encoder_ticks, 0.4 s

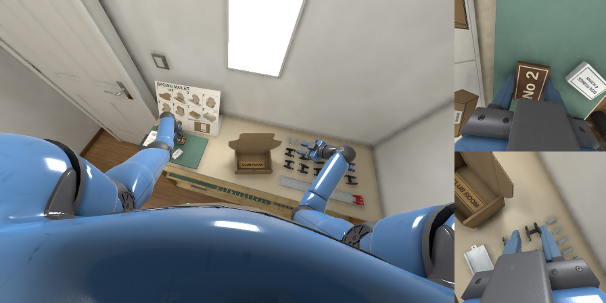R joints 31 9 93 38 -88 -97, 543 -332 1018, 48 42 -77, 86 -41 31, 40. L joints 22 36 36 1 -71 -116, 574 410 875, 0 -1 -100, -100 8 0, 55. Torso joints 845. Base. Head 9 63. Camera 93 9 1751, 45 7 -89, 15 -99 0
2397,2152,3109,2476,1043,943,40,2295,2454,2454,2054,1237,725,55,845,0,0,2048,2146,2764

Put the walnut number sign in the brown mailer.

2398,2152,3110,2477,1042,942,40,2293,2396,2656,2053,1093,722,51,845,0,0,2048,2146,2764
